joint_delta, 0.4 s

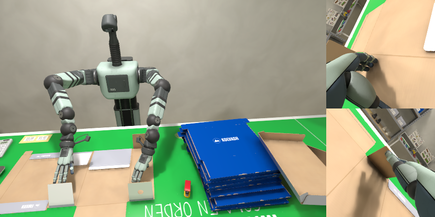R joints 110 19 45 74 33 12 -30, 689 -166 53, 17 0 -98, 98 -2 17, 23, tips 47 87 63, 22 120 83, 4 127 89, -14 125 78. L joints 102 18 41 55 16 -19 -59, 688 157 6, 2 -1 -100, -85 52 -2, 81, tips 13 20 98, 18 -99 98, 3 -101 99, -11 -100 97. Torso joints 764. Base. Camera 1311 233 766, -85 5 -53, 7 100 -1

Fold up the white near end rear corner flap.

R388408477232415421448501t500499500i500502498m500503496r499496505 L489498498491497491496500t500499501m501505502r500500500 B500500500
